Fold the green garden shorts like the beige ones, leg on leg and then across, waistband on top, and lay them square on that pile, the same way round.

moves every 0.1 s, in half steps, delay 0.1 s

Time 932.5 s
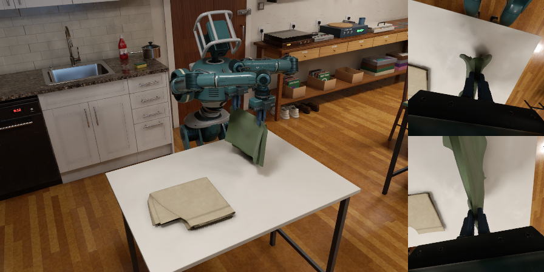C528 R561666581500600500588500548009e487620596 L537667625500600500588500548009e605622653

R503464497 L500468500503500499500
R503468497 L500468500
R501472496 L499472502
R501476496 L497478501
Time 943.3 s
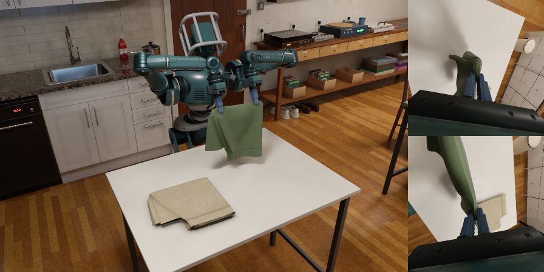C528 R514653585514594469540466415008e431599596 L557654606515594470540466415007e607617667

B501463499
B501463500
B501462500
B501461500
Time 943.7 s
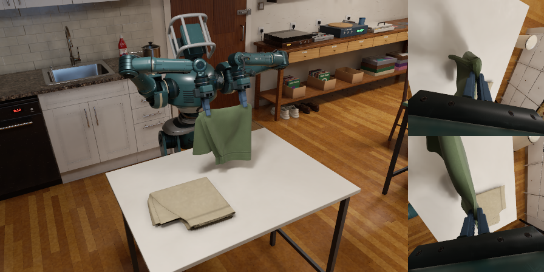C528 R499653577514594469540466415008e416599588 L543654599515594470540466415007e592617660

B501460499
B501461499
B501461500
B501461500
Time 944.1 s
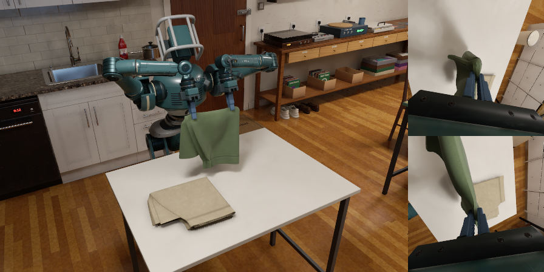C528 R484653570514594469540466415008e401599581 L528654591515594470540466415007e577617652

B501462500
B501463499
B501465499
B501466500
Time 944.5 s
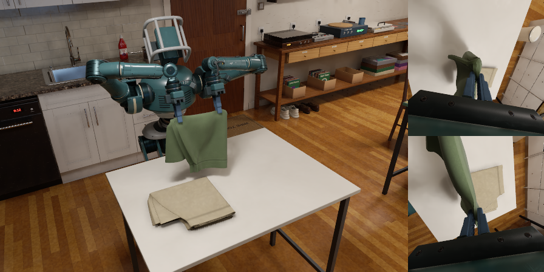C528 R469653562514594469540466415008e386599573 L513654583515594470540466415007e563617644

B501467500
B501470500
B501473500
B501475500
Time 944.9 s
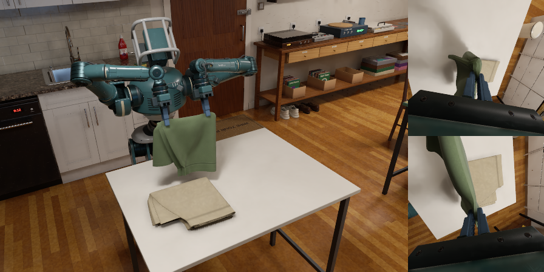C528 R456653555514594469540466415008e374599567 L500654577515594470540466415007e550617637

B500477499
B500480499
B500483500
B501486500
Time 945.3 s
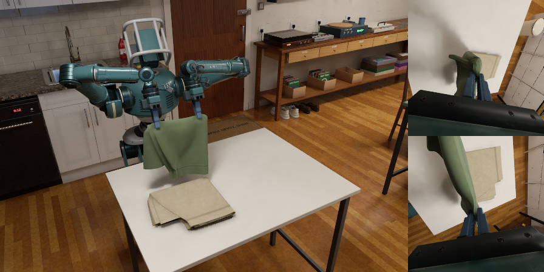C528 R447653551514594469540466415008e365599562 L491654572515594470540466415007e541617633

B501489500
B500492500
B500495500
hold
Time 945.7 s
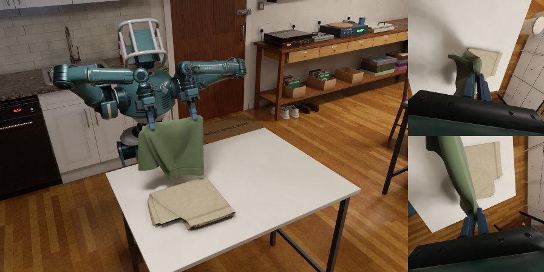C528 R443653548514594469540466415008e360599560 L487654570515594470540466415007e536617630

hold
hold
hold
hold
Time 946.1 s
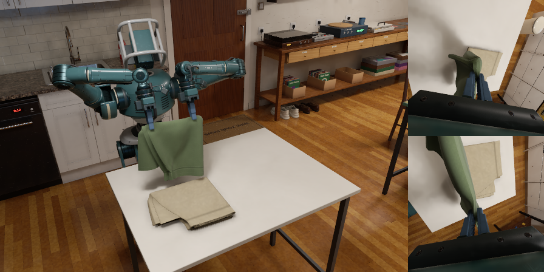C528 R443653548514594469540466415008e360599560 L486654570515594470540466415007e536617630

hold
hold
hold
hold
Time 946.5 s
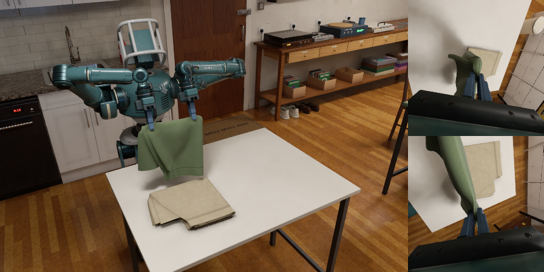C528 R442653548514594469540466415008e360599560 L486654570515594470540466415007e536617630

hold
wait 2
R501498496 L501498496
R503498491498500499500 L503498491498500499500
R506500485496500499500 L506500485496500499500
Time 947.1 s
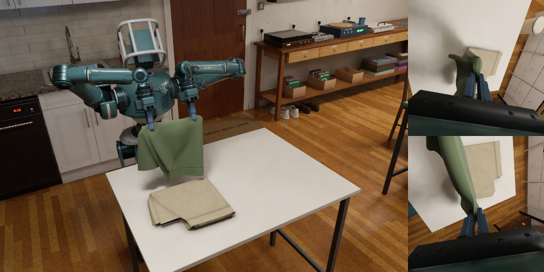C528 R443653548514594469540466415008e360599560 L486654569515594470540466415007e536617630

R507500481495500496500 L508500479494500498500
R510498474495500496500 L510498474494500498500
R511496470494500498500 L511496470494500498500
R513496464493500497500 L513496464493500497500
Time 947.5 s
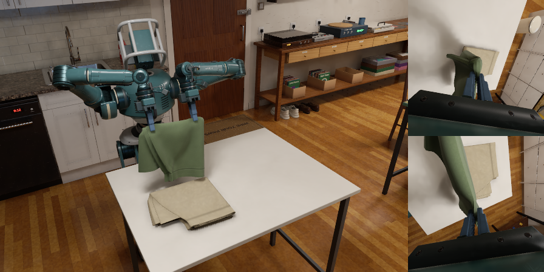C528 R444653544516593466539463416008e360600559 L488654565516593467539463416007e536618629

R514498463491500495500 L515498461491500497500
R515498459491500495500 L514498456489500496500
R517496455489500494500 L517496455489500496500
R520496452489500496500 L520496452489500494500
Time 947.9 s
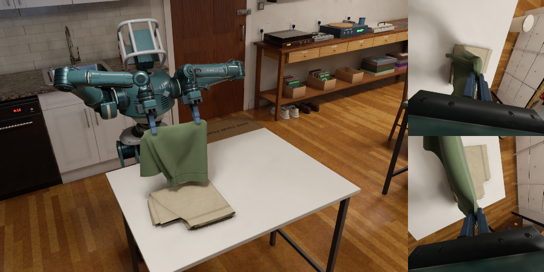C528 R447652536518590461538457418008e362601557 L491654556518590461538457418007e535619627

R521498448489500496500e514502497 L521498448489500494500e492500488
R522498446488500493500 L520498446487500495500e492500488
R525496445488500493500 L523496444487500495500
R525498443488500493500 L525496443487500495500
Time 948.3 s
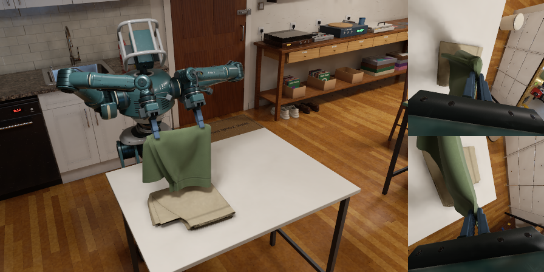C528 R452652525522586454537449422008e365602556 L496653545522586454537449422007e533620624

R525498443488500493500 L526496441487500495500
R526498441486500493500 L526498441486500493500
R526498441486500493500 L526498441486500493500
R527498440485500494500 L526498441485502494500
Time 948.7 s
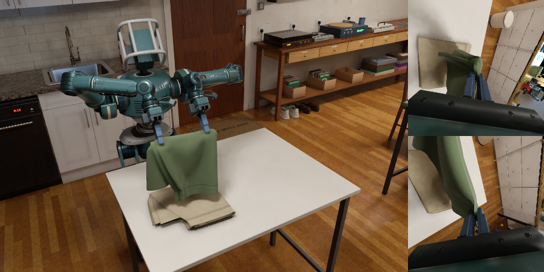C528 R458652512526580446534440427008e369605554 L502653533526580446534440427007e532622621

R529498440485500494500 L527498440485500494500e490506486
R530500443486500493500 L526498441485500494500
R528498442486500493500 L525498443486500493500
R525500443487500495500e527512495 L525500445488500493500
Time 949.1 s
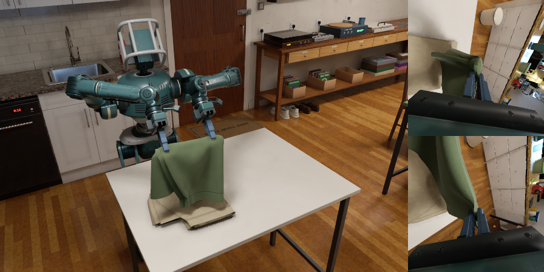C528 R464652499529573439531432434008e375608552 L508653520529573438531432434007e529624617

R524500447487500495500e529512496 L525500445489500496500
R523500449489500494500e527516495 L525500450489500496500
R523502451489500494500 L523502451489500496500
R522504453491500497500 L521504455491500497500
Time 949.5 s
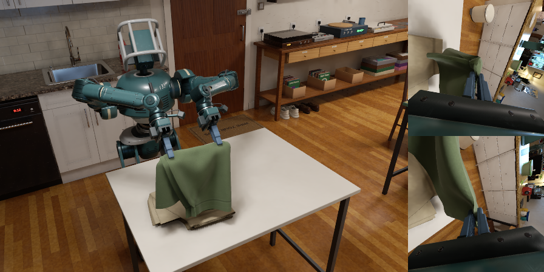C528 R470652487532567433528426439008e382611550 L513653508532567433529426440007e526627612

R520506456491500497500 L519506456491500497500
R518508462491500497500 L517508459493500497500
R516512463493500497500 L516510463493500495500
R514510467495500496500 L514510467
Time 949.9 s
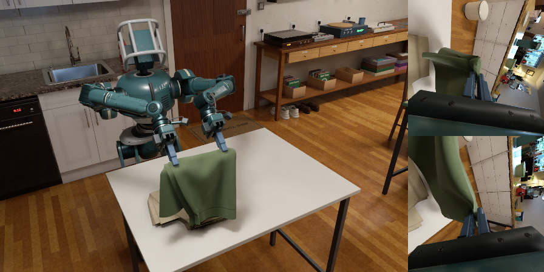C528 R474654478533562429526421444008e388616549 L518655498533562429527421444007e522630608

R515510471495500496500 L513512471494500498500
R511508476494500498500 L511508476
R510508480 L509506482496500499500
R506504485496500499500 L505504487496500499500
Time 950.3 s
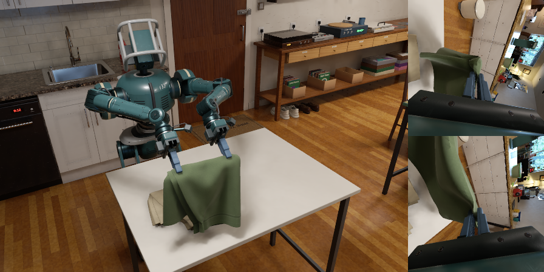C528 R477656471534559427525419447008e392621548 L521657492535559427525419447007e519633604

R503502491 L504502489
R501500496 L504502495498500499500
R503500499
hold
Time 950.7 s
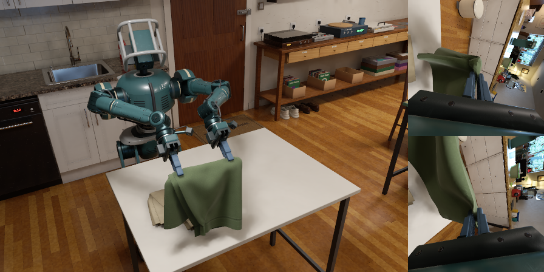C528 R478657469535558426524418448008e394623548 L522658489535557426525418448007e517634603

hold
hold
hold
L500498500
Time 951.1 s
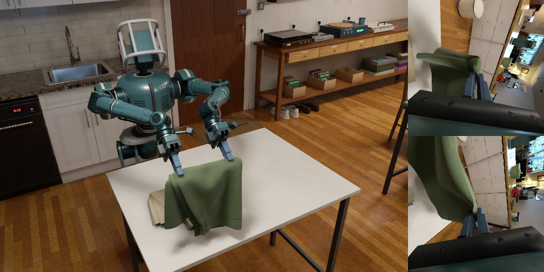C528 R478657469535558426524418448008e395623548 L522658490535557426524418448007e517634603

hold
hold
L500498500
hold
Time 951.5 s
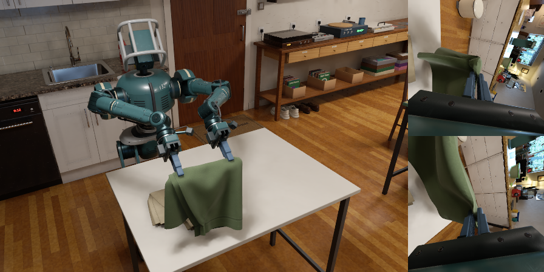C528 R478657469535558426524418448008e395623548 L522658489535557426524418448007e517634603

hold
R500506500 L498504499e498494499
R500512500 L498512499
R500518500 L500516500
R500520500498498499500 L502520501
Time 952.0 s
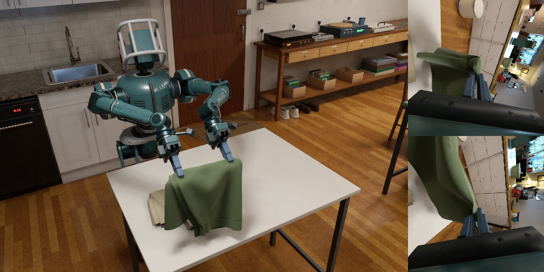C528 R478658469535558426524418448008e395623548 L522659489535557426525418448007e517634603

R500522500 L500522500
R499524502 L500526500
R500526500 L500526500
R500528500 L500526500
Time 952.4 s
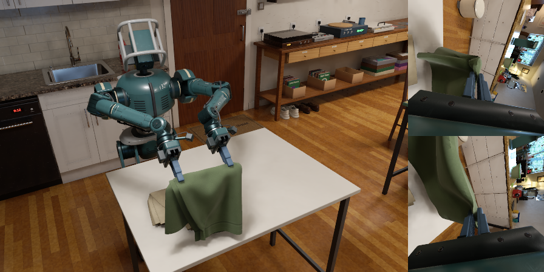C528 R478663469535557426525418448008e394625547 L522664489535557426525418448007e518636603

R500530500 L500528500
R500528500 L500530500
R500530500 L500530500
R499530502 L499532502
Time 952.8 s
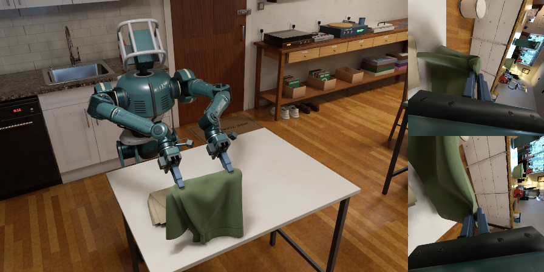C528 R478670469535557426525418448008e394628546 L522671489535557426524418448007e518639603

R498534506 L498534506
R495534509 L497534509
R493534514 L493534514
R490532520 L490534520
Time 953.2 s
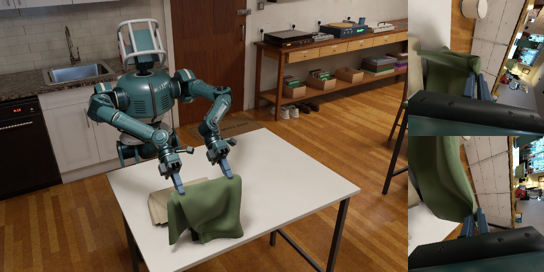C528 R478677470535557426525418449008e394630545 L522678490535557426524418448007e520643603

R488530526e488494498 L488530526e519502513
R488524527 L488524526
R488516527 L488516527
R487512525 L488512526
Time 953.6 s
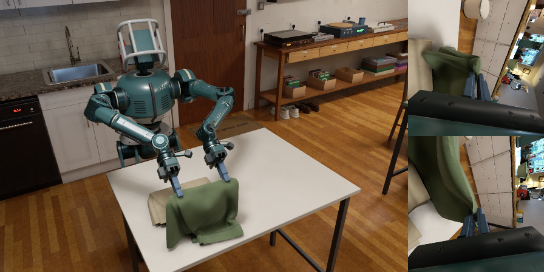C528 R475684475535557426525418449008e391629545 L519685495535557426524418448007e523644606

R488508526 L488508526
R488506527 L488506527
R487506529 L487504529
R487506529 L487504529
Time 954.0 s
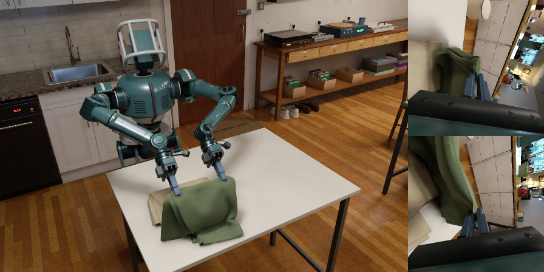C528 R473686480535557426525418449008e387628544 L517687501535557426524418448007e527644609

R485504529 L487504529
R487502529 L487504529
R487502529 L487504529
R488502527 L488502527
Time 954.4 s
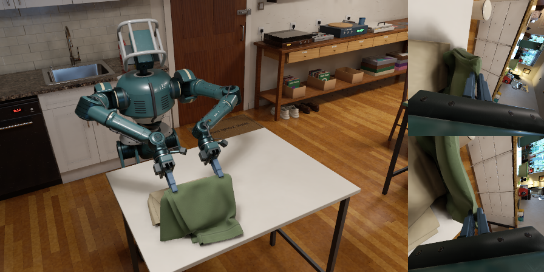C528 R470687487535557426525418449008e383627544 L514688507535557426524418448007e530644612

R488502527e489488502 L488502527
R488500526e490488503 L488500526
R489500524e489490502 L491500524
R490502522 L490500522
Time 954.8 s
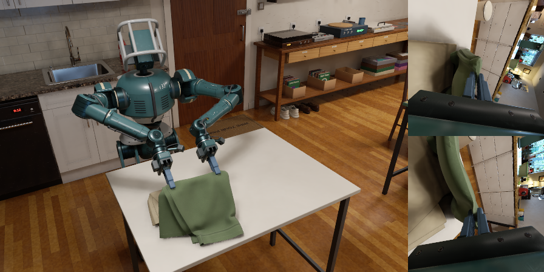C528 R467687493535557426524418449008e380624544 L511688513535557426524418448007e533644614

R491500518 L490500520
R492500516 L492500516
R496500511 L497500509
Le501490503
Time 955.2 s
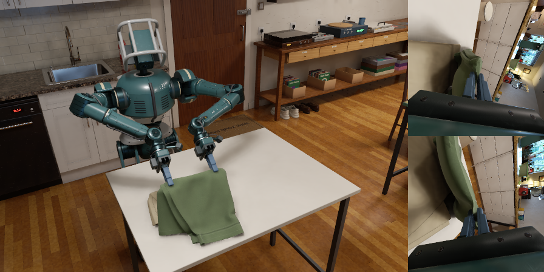C528 R465688497535557426525418449008e378624544 L509689517535558426524418448007e534644616

R500498500
L497498501
hold
hold
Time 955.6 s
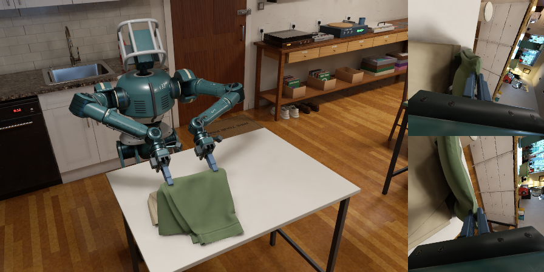C528 R465687497535557426525418449008e378624544 L509689518535557426524418448007e534643616

hold
R501500498
hold
hold
hold
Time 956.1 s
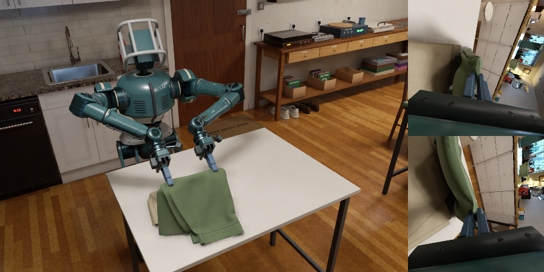C528 R465688497535557426525418449008e378624544 L509689518535558426524418448007e534643616

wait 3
R498504506 L498504506
R495508513 L494508511
R492512516 L494512515
R491514518 L494514517
R490516520 L491518518
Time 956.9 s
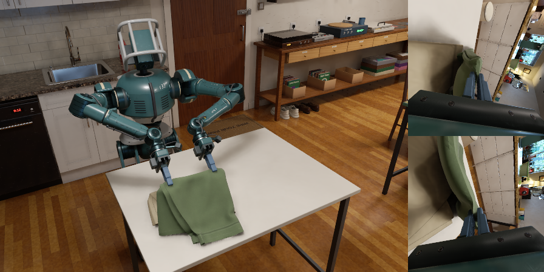C528 R464689499535557426525418449008e377624544 L508690520535558426524418448007e535644617

R490518522500500500500 L490518520
R489520524 L489518524
R489520524 L490520526
R488522526 L488524526
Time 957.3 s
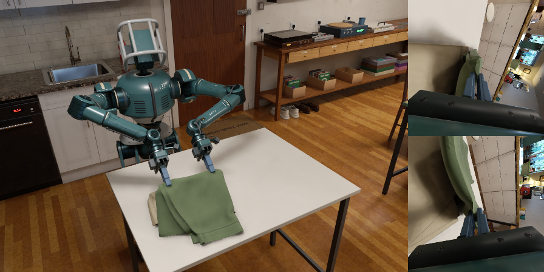C528 R462693503535557426525418448008e376626544 L506694524535558426524418448007e536646618

R488524527e501504498 L488524527
R487526529 L487524529
R488524532 L487526529499500502500
R484526530 L487526529
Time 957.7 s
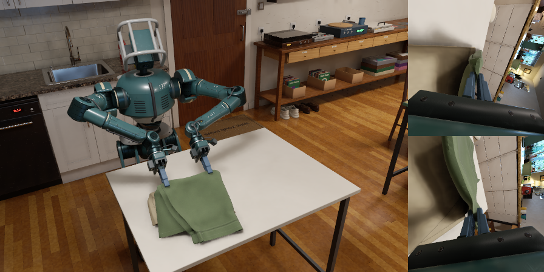C528 R459698509535557426524418449008e376627543 L503699530535558426524418448007e537649619

R485524529 L487524529
R486526531 L484526530
R486526531 L486528531
R487526529 L487528529
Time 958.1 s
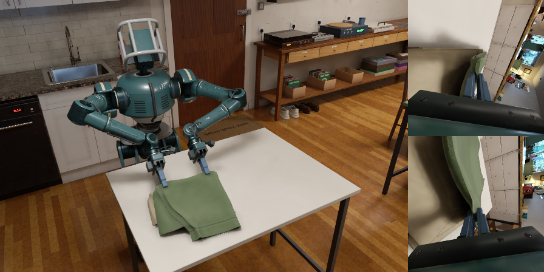C528 R456704516535557426524418448008e376631542 L500705536535558426525418448007e538652620

R487526529 L487526529
R487526529e507512498 L486524527e501512503
R487526529502500501500 L488526527e500508500
R488524527 L488524526
